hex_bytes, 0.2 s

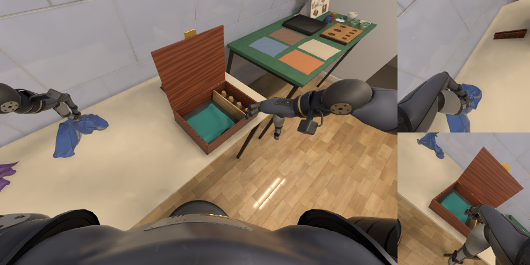R 218 401 284, -1 100 0, -71 -1 70, 96, tips 15 -13 123, 21 106 124, 4 106 125, -13 106 122, -28 105 102. L -467 421 344, 0 100 0, 19 0 -98, 0, tips 16 -36 126, 21 -49 125, 7 -48 126, -13 -47 121, -28 -49 109. Base. Head 0 57. Camera 623, 0 84 54, 100 0 0

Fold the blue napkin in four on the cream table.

8068188047FF8007E600080080080080080080080080080080080080080080080081A7DE8058007FE81DFFF80080080080080080080080080080080080080080080080080081C800800
